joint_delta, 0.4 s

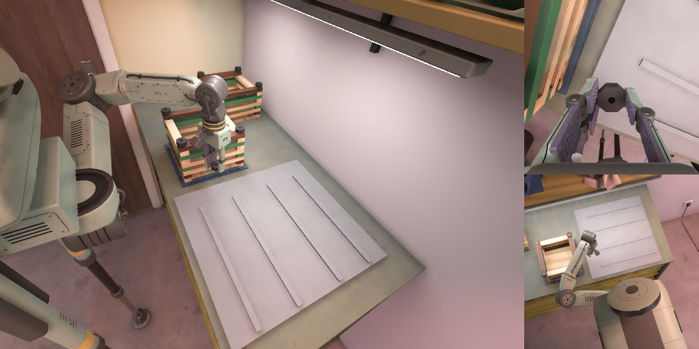R joints -87 112 66 122 -121 -97 -67, 563 113 142, 0 0 -100, 43 -90 0, 32. Torso joints 618. Base. Camera 357 -448 674, 41 59 -69, 86 -49 10

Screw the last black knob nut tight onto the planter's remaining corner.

R517500444360497381203490 B500500500
